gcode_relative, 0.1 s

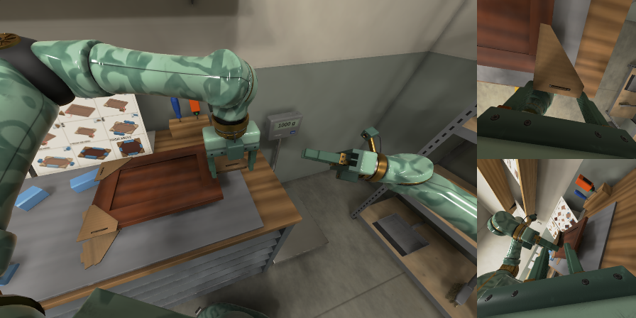R 480 -94 218, 10 100 0, 68 -6 -73, 30. L 416 87 190, 1 0 -100, 44 -90 0, 84. Base. Head 12 45. Camera 159 17 493, 69 15 -71, 21 -98 0

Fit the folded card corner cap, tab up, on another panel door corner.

T1 G91 G1 X-0.3 Y-2.0 Z-0.1 A1.4 B11.2 C0.1 S30.2
T2 G91 G1 X-7.8 Y-2.3 Z-2.8 A-0.2 B0.0 C11.0 S79.0
